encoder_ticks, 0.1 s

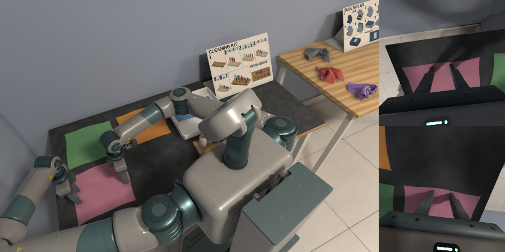R joints 83 -13 -93 82 -98 86 16, 483 239 815, 0 3 -100, -98 19 0, 50. L joints 85 71 -94 109 -93 81 -63, 523 450 815, -1 -4 -100, 98 -18 0, 50. Torso joints 632. Base. Camera -184 315 1810, 55 -38 -75, -60 -80 -4
2989,1899,990,2980,939,3023,2235,50,3012,2858,974,3283,991,2965,1329,50,632,0,0,2048

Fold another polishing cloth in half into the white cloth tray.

2986,1898,987,2977,936,3020,2234,50,3007,2858,973,3283,988,2960,1330,50,632,0,0,2048
